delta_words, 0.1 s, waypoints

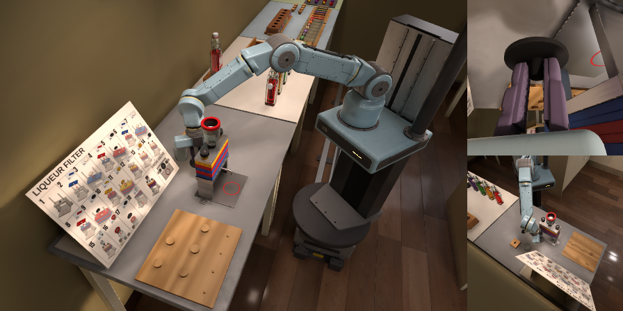R -112 764 790, 8 95 -30, 97 -1 25, 14. Base. Camera 1689, 1 69 72, 100 -1 0

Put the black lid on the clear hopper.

R up 30 cw 1 close 2 B500500500
